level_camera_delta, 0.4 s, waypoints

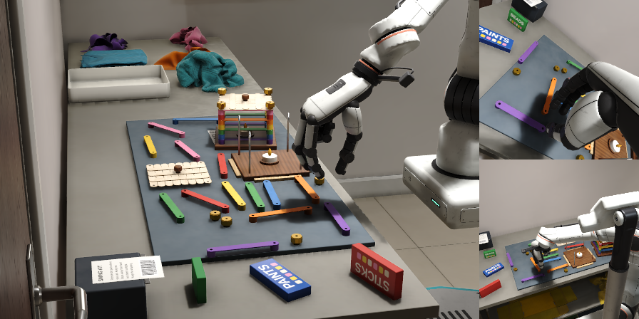R 184 599 1526, 1 100 1, -98 2 -19, 26, tips 22 43 176, 34 90 178, 9 90 178, -14 57 93, -31 56 84. Base. Camera 711, 0 36 93, 100 0 0

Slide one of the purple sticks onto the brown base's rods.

R521559406499499499501t500500500i499501500m500501500r500500500l500500500 B500500500
